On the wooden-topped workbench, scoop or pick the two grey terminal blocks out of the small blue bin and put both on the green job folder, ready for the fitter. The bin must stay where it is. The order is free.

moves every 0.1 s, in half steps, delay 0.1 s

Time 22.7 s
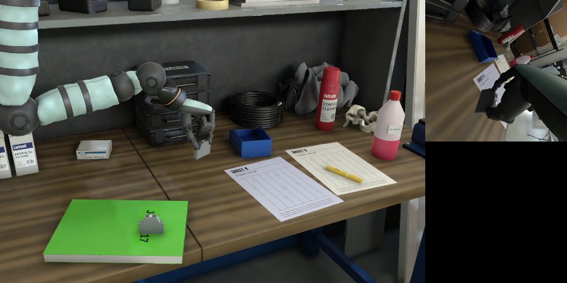C525 R492626516525593473579497561023t514520624i523571625m505545563r488542556l472540551e385591480

R448502406488520504500
R448502404490522503500
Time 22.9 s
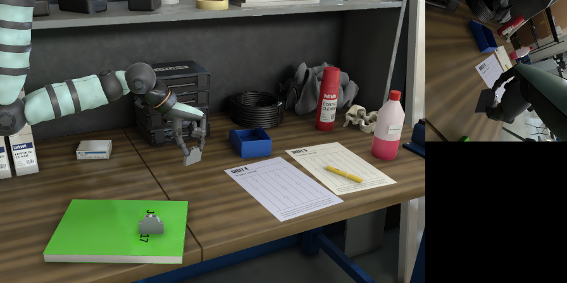C525 R485626506521592468583501555023t514520624i523571625m505545563r488542556l472540551e380589477

R447504401491524501500
R448504404493528497500
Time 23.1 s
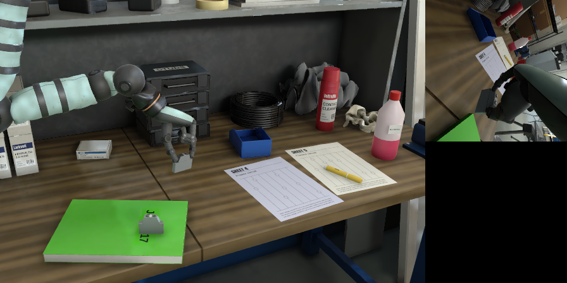C525 R479626495517592464588502547023t514520624i523571625m505545563r488542556l472540551e373587475

R451504409494532493500
R455510415495534492500
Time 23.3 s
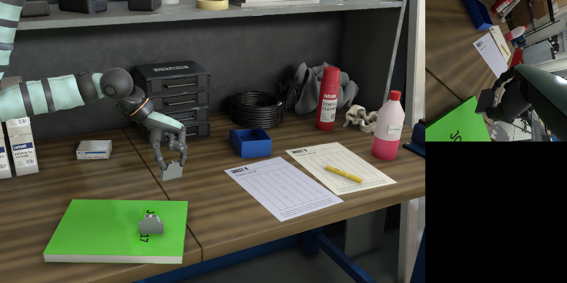C525 R473626485515591460593501536023t514520624i523571625m505545563r488542556l472540551e366584472

R460518423495536490500
R467530439495532490500
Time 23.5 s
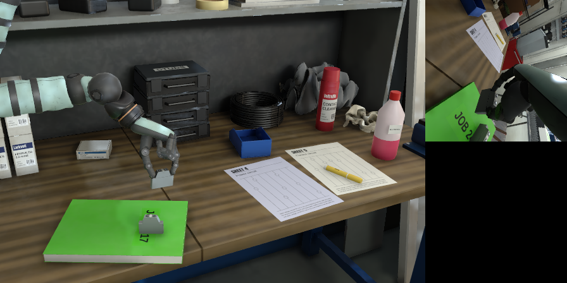C525 R468628477512590458597498523023t514520624i523571625m505545563r488542556l472540551e361581469

R476544455497526490500
R486552474498518493500
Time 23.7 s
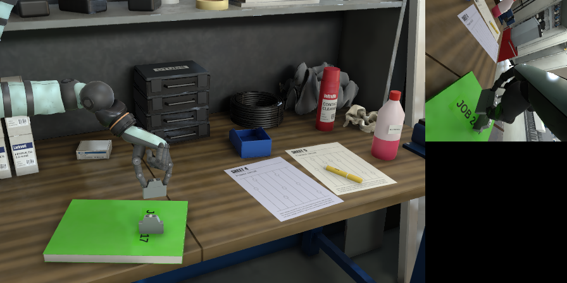C525 R465632471511589456599494513023t514520624i523571625m505545563r488542556l472540551e359579466

R495550490497510497500
R501542498498504499500
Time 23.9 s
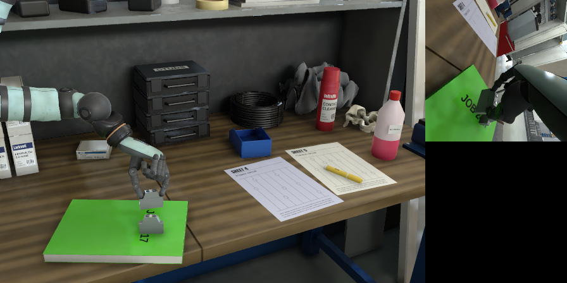C525 R465638470510588454599493509023t514520624i523571625m505545563r488542556l472540551e361579465

R502532501
R499522502
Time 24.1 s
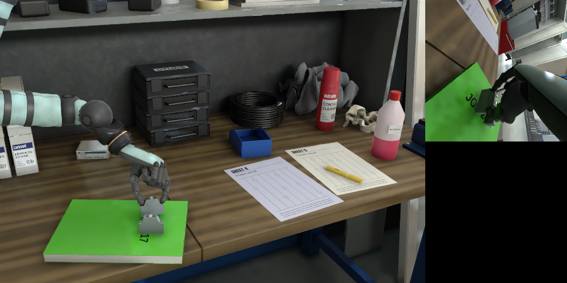C525 R465641470510588454599493509023t514520624i523571625m505545563r488542556l472540551e361580466

hold
R500502500
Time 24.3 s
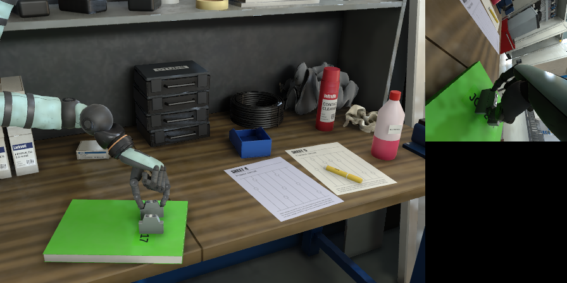C525 R465642470510588454599493509023t513519624i523571625m505545563r488542556l472540551e361580466

hold
hold
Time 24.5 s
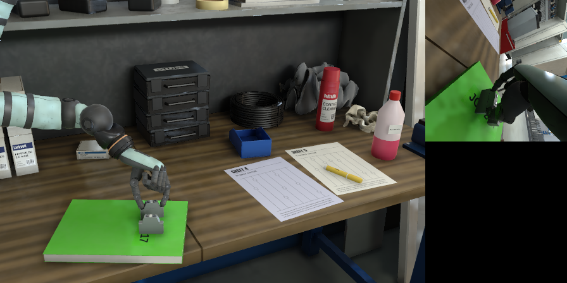C525 R465642470510588454599493509023t513519624i523571625m505545563r488542556l472540551e361580466

Rt502513497i499489497r500501500
Rt502506499i500497499m500499504r500499504l500499504
Rt502497500i501506500m500500506r500499505l501497506
Rt502494500i501509500m500498508r500497507l501497506
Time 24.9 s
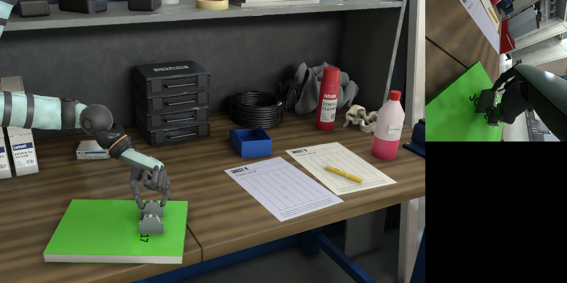C525 R465642470510588454599493509023t514520624i523571625m505544565r488542558l473539553e361580466

Rt501492500i501509500m500499508r500499507l500499505
Rt501493500m500500505l500501503
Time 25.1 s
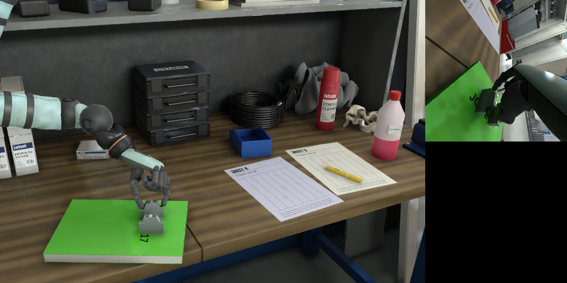C525 R465642470510588454599493509026t515518624i523575625m505544569r489541561l473537556e360580466

Rt501495500i500501500
hold
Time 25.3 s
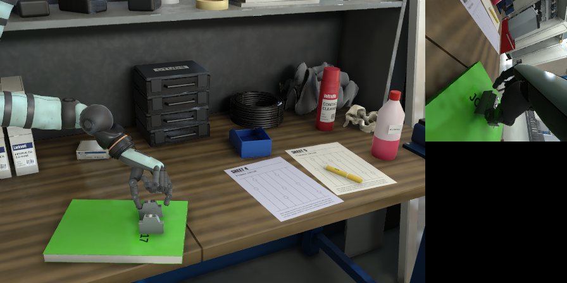C525 R465643470510588454599493509034t515513624i524580625m505543574r489540566l473537559e361580466

R500492500
R500478500
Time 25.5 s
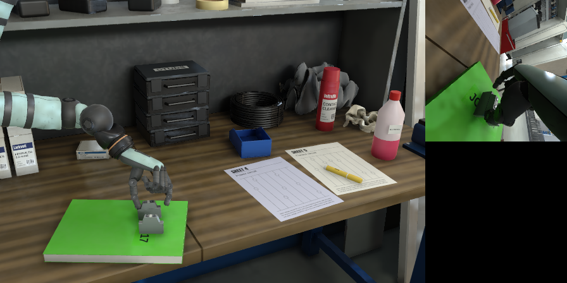C525 R465642470510588454599493509035t515512624i523580625m505544574r489540566l473538559e361580466

R501462498t500501500
R501448498499496502500t500502500
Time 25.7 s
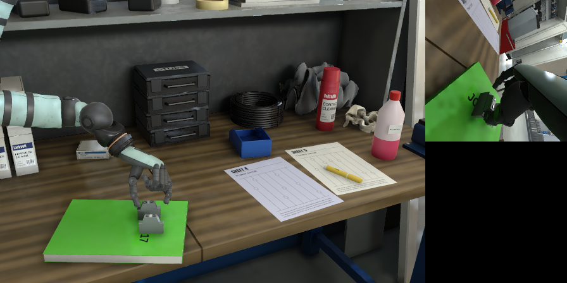C525 R465639470510588454599493509036t516511624i523580625m505544574r489540566l473538559e361580465

R502442490498494506500
R502444477500496506500
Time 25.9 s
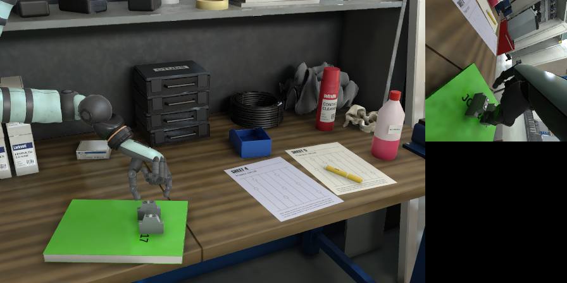C525 R465635470510588454599494510035t515512624i523580625m505544574r489540566l473538559e360579465

R503448469500500504500
R501456462499504502500
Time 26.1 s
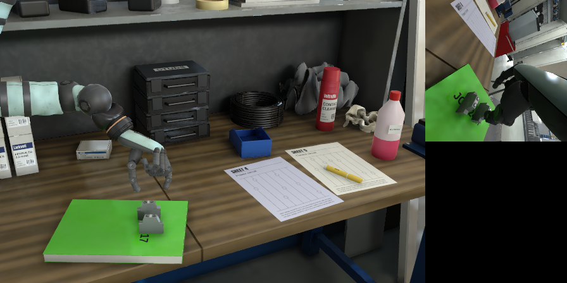C525 R465627467508589454599497512034t516513624i523580625m505544574r489540566l473538559e356580479

R504466455498510499500
R504472450499514497500
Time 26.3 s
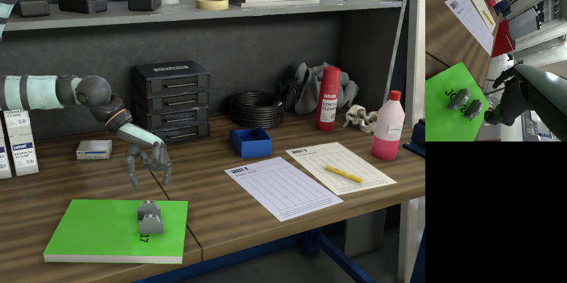C525 R465623463507588454599497511034t516513624i523580625m505544574r489540566l473538559e355580484

R505474446500514496500
R503474448501516496500
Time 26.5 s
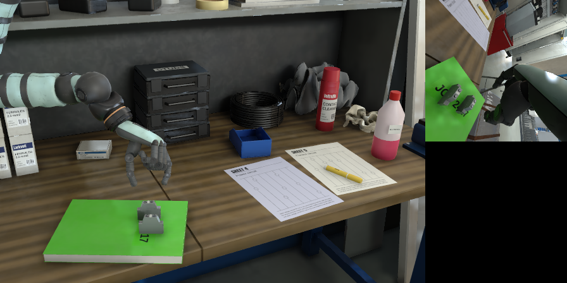C525 R466620457505588453600496504034t516513624i523580625m505544574r489540566l473538559e358581498

R501478451501516496500
R502482460500512496500
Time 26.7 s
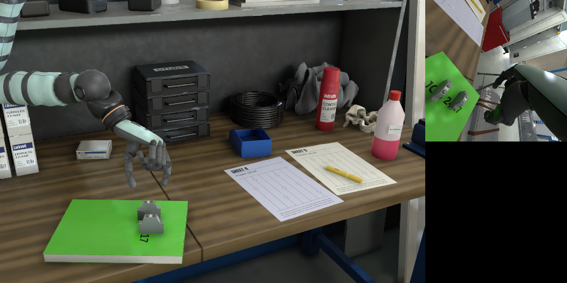C525 R466617452504588453600495499034t516513624i523580625m505544574r489540566l473538559e361582502

R501490479
R500498494
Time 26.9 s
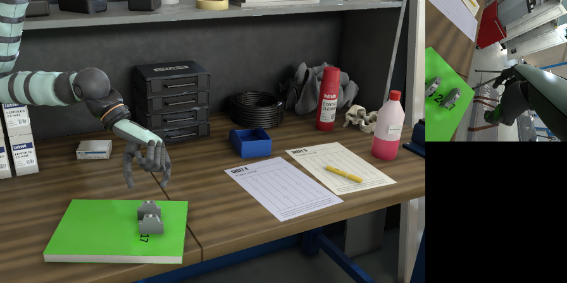C525 R466615447503588453600493494034t516513624i523580625m505544574r489540566l473538559e365583507

hold
R498500499500502500500
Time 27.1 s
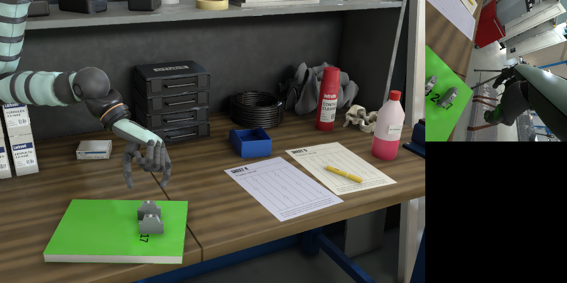C525 R466615447503588453600493494034t516513624i523580625m505544574r489540566l473538559e365583507

R500500500
hold
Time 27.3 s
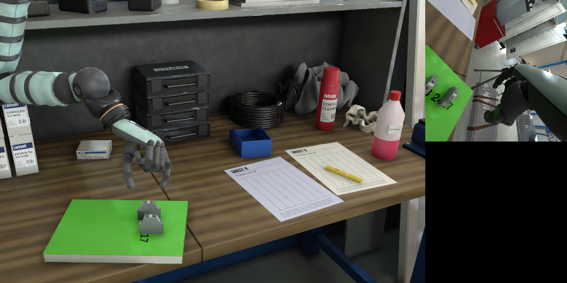C525 R466615447503588453600493494034t516513624i523580625m505544574r489540566l473538559e365583507

hold
hold
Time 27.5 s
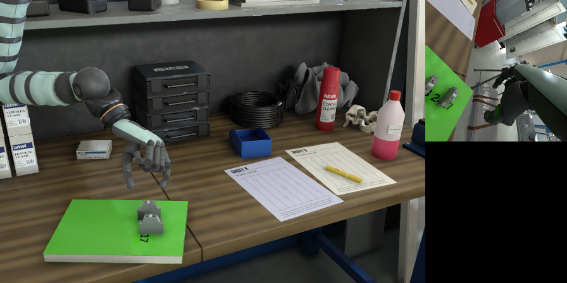C525 R466615447503588453600493493034t516513624i523580625m505544574r489540566l473538559e365583506

hold
hold
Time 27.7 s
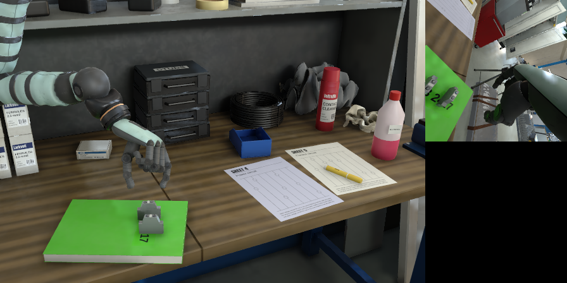C525 R466615447503588453600493493034t516513624i523580625m505544574r489540566l473538559e365583506

hold
hold
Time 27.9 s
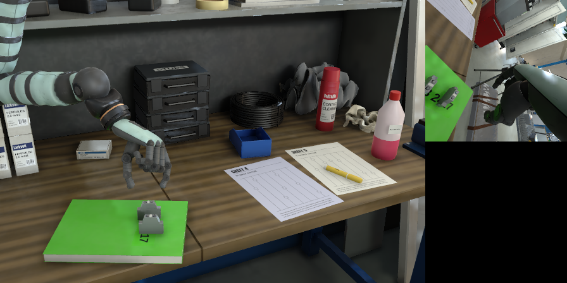C525 R466615447503588453600493493034t516513624i523580625m505544574r489540566l473538559e365583506

hold
hold
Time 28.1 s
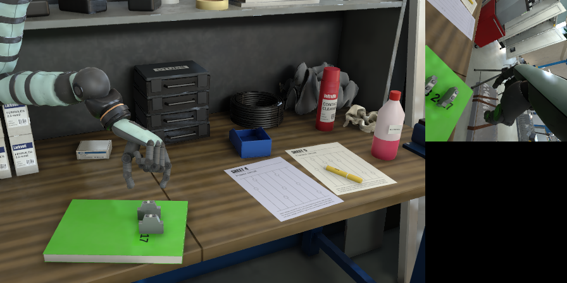C525 R466615447503588453600493493034t516513624i523580625m505544574r489540566l473538559e365583506

done
